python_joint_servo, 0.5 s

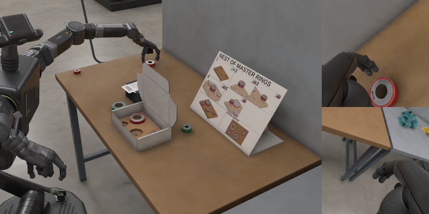R joints 121 118 -74 137 96 -86 20, 281 -420 158, 0 0 -100, 100 0 0, 76, tips 15 1 124, 24 92 126, 6 92 126, -10 40 66, -22 40 59. L joints 114 67 -118 49 95 -45 13, 577 684 36, 1 1 -100, -87 -50 -1, 73, tips 15 -3 125, 24 -91 126, 7 -91 125, -10 -41 66, -22 -39 60. Torso joints 171. Base. Camera 644 -1315 981, 0 84 -54, 100 0 0
right.servo_j([2.117, 2.059, -1.295, 2.397, 1.681, -1.494, 0.350])
right.gripper.move(0.076)
right.move_thumb(0.015, 0.001, 0.124)
right.move_index(0.024, 0.092, 0.126)
right.move_middle(0.006, 0.092, 0.126)
right.move_ring(-0.010, 0.040, 0.066)
right.move_little(-0.022, 0.040, 0.059)
left.servo_j([1.996, 1.174, -2.053, 0.853, 1.665, -0.794, 0.231])
left.gripper.move(0.073)
left.move_thumb(0.015, -0.003, 0.125)
left.move_index(0.024, -0.091, 0.126)
left.move_middle(0.007, -0.091, 0.125)
left.move_ring(-0.010, -0.041, 0.066)
left.move_little(-0.022, -0.039, 0.060)
torso.move(0.171)
base.move(0.000, 0.000, 0.000)

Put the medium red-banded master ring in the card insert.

right.move_index(0.023, 0.092, 0.125)
right.move_little(-0.021, 0.040, 0.058)
left.servo_j([1.956, 1.174, -2.047, 0.853, 1.673, -0.760, 0.236])
left.move_index(0.024, -0.090, 0.126)
left.move_middle(0.006, -0.091, 0.125)
left.move_ring(-0.010, -0.041, 0.065)
left.move_little(-0.021, -0.039, 0.060)
